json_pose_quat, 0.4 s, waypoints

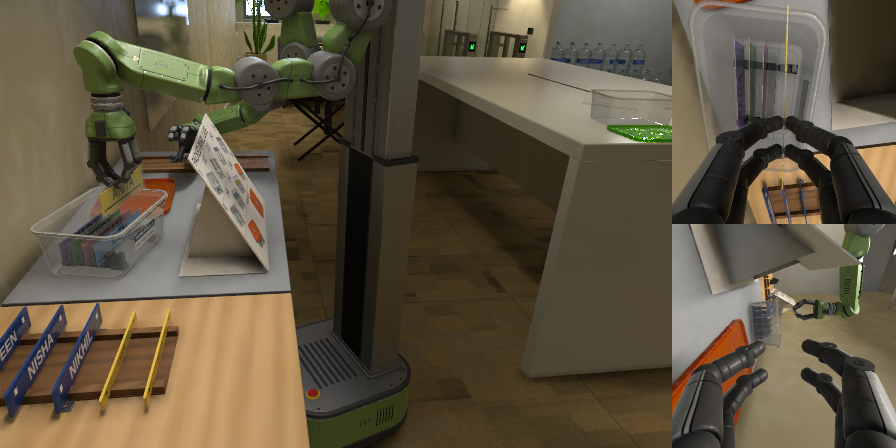R 415 -271 984, 50 86 0, 0 0 100, 40, tips 18 -28 147, 18 28 147, -18 27 147, -18 -28 147. L 621 121 1038, 1 1 -100, -87 50 0, 0, tips 19 8 147, 18 -8 147, -18 -8 147, -18 8 147. Base. Camera 694 1243 1410, -44 -80 -41, -88 47 3
{"right": {"position": [0.415, -0.271, 0.984], "rotation": [0.183, 0.185, 0.684, 0.681], "gripper": 0.040, "thumb": [0.018, -0.028, 0.147], "index": [0.018, 0.028, 0.147], "middle": [-0.018, 0.027, 0.147], "ring": [-0.018, -0.028, 0.147]}, "left": {"position": [0.621, 0.121, 1.038], "rotation": [0.009, -0.502, 0.865, 0.003], "gripper": 0.000, "thumb": [0.019, 0.008, 0.147], "index": [0.018, -0.008, 0.147], "middle": [-0.018, -0.008, 0.147], "ring": [-0.018, 0.008, 0.147]}, "base": [0.000, 0.000, 0.000]}

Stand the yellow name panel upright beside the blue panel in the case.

{"right": {"position": [0.415, -0.271, 0.985], "rotation": [0.183, 0.185, 0.684, 0.682], "middle": [-0.018, 0.028, 0.147]}, "left": {"position": [0.619, 0.132, 0.971], "rotation": [0.002, -0.475, 0.880, 0.002], "thumb": [0.019, -0.002, 0.142], "index": [0.018, 0.008, 0.139], "middle": [-0.018, 0.009, 0.138], "ring": [-0.018, -0.009, 0.138]}}
